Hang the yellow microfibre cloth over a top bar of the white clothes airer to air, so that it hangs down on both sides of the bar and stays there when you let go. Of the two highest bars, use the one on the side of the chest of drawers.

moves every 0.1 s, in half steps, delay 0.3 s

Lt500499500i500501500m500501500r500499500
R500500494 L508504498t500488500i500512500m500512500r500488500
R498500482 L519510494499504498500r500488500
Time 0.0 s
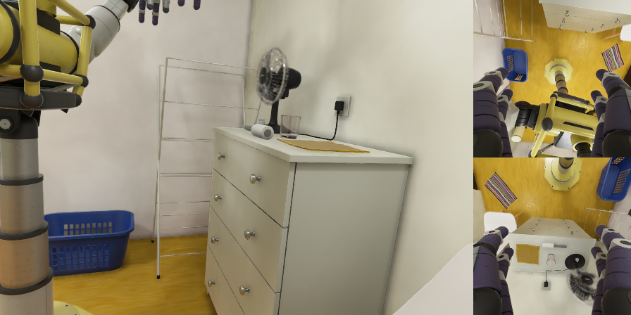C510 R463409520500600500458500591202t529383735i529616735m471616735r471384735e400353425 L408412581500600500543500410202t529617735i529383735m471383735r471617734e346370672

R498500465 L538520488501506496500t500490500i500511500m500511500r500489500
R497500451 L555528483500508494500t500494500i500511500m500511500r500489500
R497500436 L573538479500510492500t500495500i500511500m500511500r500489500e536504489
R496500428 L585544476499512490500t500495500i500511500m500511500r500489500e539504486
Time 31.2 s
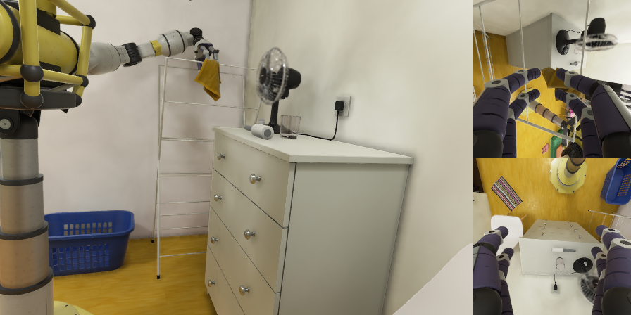C510 R462409495500600500458500591202t529383735i529616735m471616735r471384735e399353400 L459447724540566437523426437036t529521735i529459736m471454736r471520735e337438714

L489512533i500491500m500491499
L488510535499498498500i500491500m500491499
L486506536501498497500i500491499m500491499
L483494541503496497500i500491499m500491499
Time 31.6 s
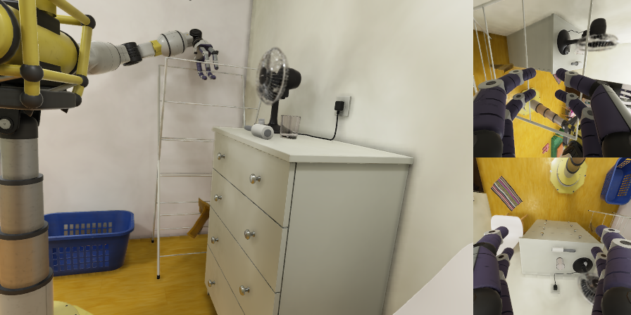C510 R462409495500600500458500591202t529383735i529616735m471616735r471384735e399353400 L458448728540566437522426437048t529521735i529447736m471443736r471520735e337437714

L483482541505494496500i500491499
L484458536510492497500i500492499
L486434529514490498500
L490424516518492497500
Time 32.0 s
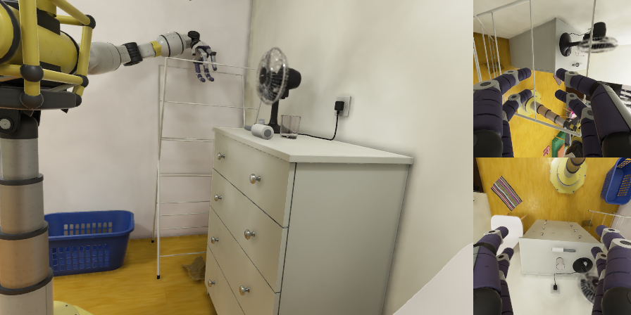C510 R462409495500600500458500591202t529383735i529616735m471616735r471384735e399353400 L455448737543565438522425437059t529521735i529436735m471432735r471520735e338437714

L494432506518492498500
L497452503515494500500e492470494
L499468503508496500500
L500484500
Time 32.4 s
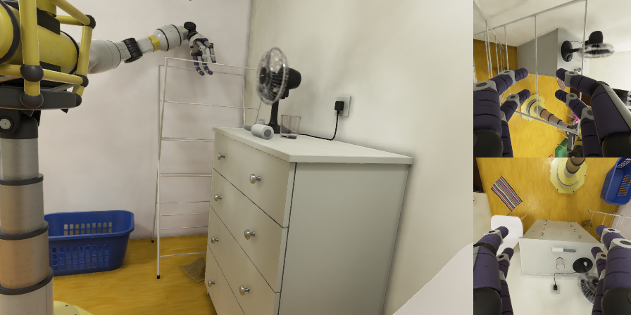C510 R462409495500600500458500591202t529383735i529616735m471616735r471384735e399353400 L452436742548569446524431432065t529521735i529430735m471430734r471520735e338432713

L502494499502500499500
hold
hold
L498488492503500501500t500512500i500504500m500504500r500516500
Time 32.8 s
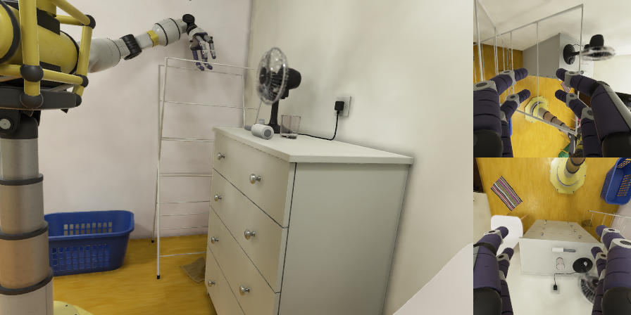C510 R462409495500600500458500591202t529383735i529616735m471616735r471384735e399353400 L452430743550572452526435429065t529521735i529430735m471430734r471520735e337428712

L493472483t500515500i500512500m500512500
L488452468507500502500i500512500m500512500
L482438455512500505500i500512500m500512500
L481426439514500506500i500512500m500512500
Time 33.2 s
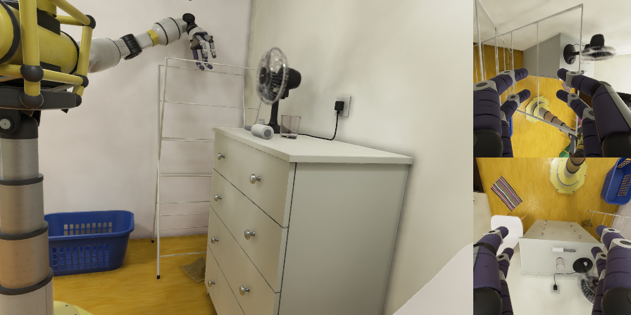C510 R462409495500600500458500591202t529383735i529616735m471616735r471384735e399353400 L452429742549573452526436428070t529528735i529432734m471432734r471528735e337427712

L484422421514502506500i500512500m500512500e488462489
L488434407515502508500i500512500m500512500e488466489
L491448398513502508500i500512500m500512500e489472491
L497464390513502507500t500499500i500501500m500501500r500499500e490482495
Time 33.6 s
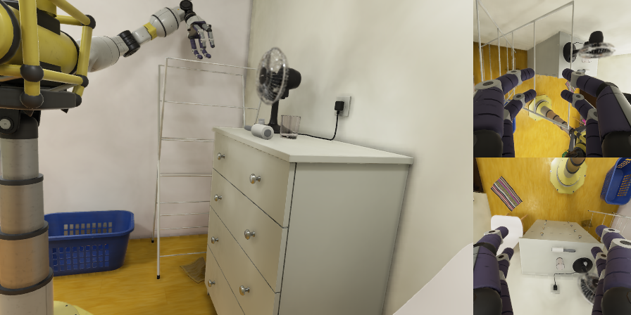C510 R462409495500600500458500591202t529383735i529616735m471616735r471384735e399353400 L448415732548578459528443423062t529536735i529448735m471448735r471536735e334423711

L500478387513504507500t500496499i500503499m500503499r500493499e496486495
L504490386511504507500t500501500i500505500m500505500r500499500e502484493
L507494381511504507500t500502500i500505500m500505500r500502500e508478491
L508496378511504507500i500504500m500504500e511474488
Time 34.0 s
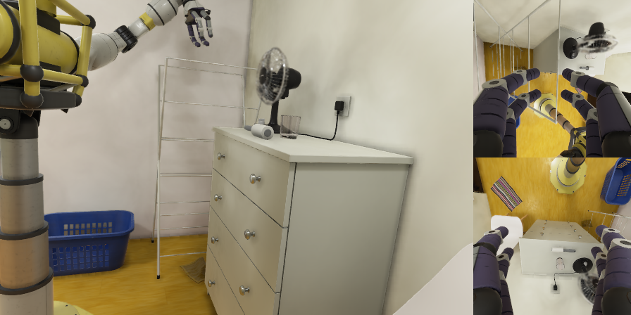C510 R462409495500600500458500591202t529383735i529616735m471616735r471384735e399353400 L446406711544585470531454417052t529535735i529458735m471458735r471535735e330418709

L507494381511504507500i500502500m500502500r500502500e516466484
L507494382511504509500e521462479
L507496382511504509500e526456475
L509496382511504507500e529456472
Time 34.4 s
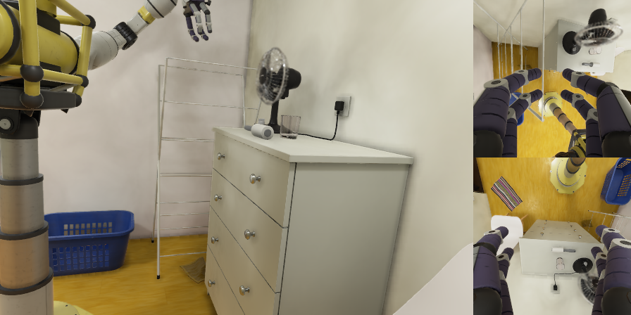C510 R462409495500600500458500591202t529383735i529616735m471616735r471384735e399353400 L447405689540589478532464412048t529536735i529463734m471463734r471535735e331414707

L507496382511502507500e530450468
L507500381511502507500e532446461
L506502379511502509500e535444458
L505510383511504509500e537448457
